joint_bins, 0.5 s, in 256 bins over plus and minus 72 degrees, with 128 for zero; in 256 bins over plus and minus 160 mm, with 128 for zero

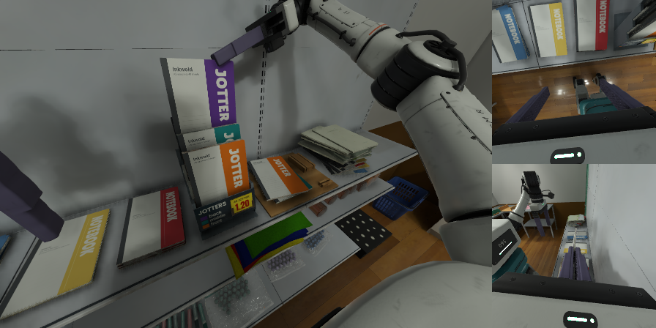R joints 117 37 -95 40 -16 100 -58, 543 -185 392, -5 92 -39, 98 -2 -17, 5. L joints 149 39 -109 107 -43 97 -117, 334 166 263, 0 0 -100, 0 -100 0, 128. Torso joints 392. Base. Head -28 36. Camera 147 -41 417, 71 -38 -59, -47 -88 0

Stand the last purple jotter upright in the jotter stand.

125 132 128 134 127 126 127 0 128 128 128 128 128 128 128 255 128 128 128 128 128 128
